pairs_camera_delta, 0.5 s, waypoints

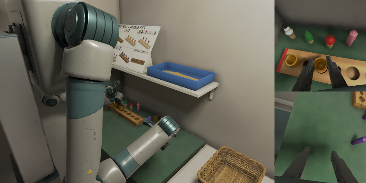R 67 291 841, -18 60 78, 72 -46 52, 59. L -122 106 1326, 29 54 79, 87 19 -45, 34. Base. Camera 705, 0 -91 -41

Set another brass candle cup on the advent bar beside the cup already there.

R: position x=+0 y=+0 z=+0 rotation rx=+0.1 ry=+0.0 rz=+0.0 | L: position x=+0 y=+5 z=+0 grip=-10 | base forward=+0 left=+0 turn_left=+0.0
